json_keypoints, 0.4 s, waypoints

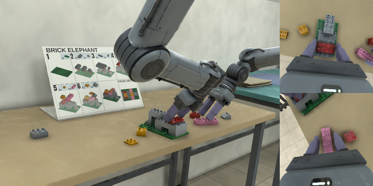R 430 -281 41, 21 56 -80, 94 -35 0, 48. L 423 -87 68, 60 5 -80, 8 -100 0, 63. Base. Camera -228 649 367, 73 -64 -23, -65 -76 6
{"right": {"points": [404.9, -348.5, 137.1, 397.9, -269.1, 41.1, 461.8, -293.1, 40.9]}, "left": {"points": [350.7, -93.2, 163.8, 426.4, -128.5, 68.2, 419.6, -46.1, 68.2]}, "base": [0.0, 0.0, 0.000]}

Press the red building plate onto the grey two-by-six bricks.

{"right": {"points": [403.9, -348.4, 120.0, 397.5, -268.7, 24.2, 461.3, -292.9, 24.2]}, "left": {"points": [350.5, -91.8, 152.3, 425.6, -122.4, 56.7, 419.9, -49.7, 56.7]}, "base": [0.0, 0.3, 0.000]}
